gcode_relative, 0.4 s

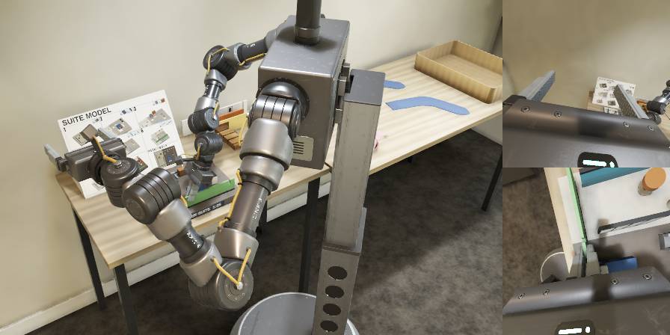R 422 -34 875, 27 31 -91, 75 -66 0, 5. L 466 442 1406, 82 -56 -7, -57 -82 -6, 110. Base. Camera -134 1226 2022, 21 -77 -60, -97 -26 1

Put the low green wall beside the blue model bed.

T1 G91 G1 X-0.5 Y-1.1 Z-1.8 A-1.0 B0.5 C0.0 S0.1
